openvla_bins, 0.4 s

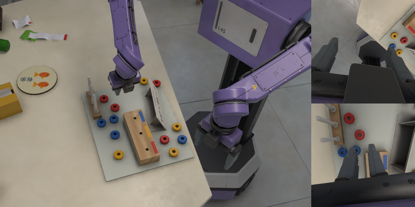R -119 -49 1253, -19 36 91, 91 -29 30, 23. L 159 132 985, -6 64 77, -71 -57 42, 94. Base. Camera 1098, 6 -64 -77

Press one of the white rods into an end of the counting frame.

103 150 145 144 84 91 62 128 128 128 128 128 128 255 128 128 128
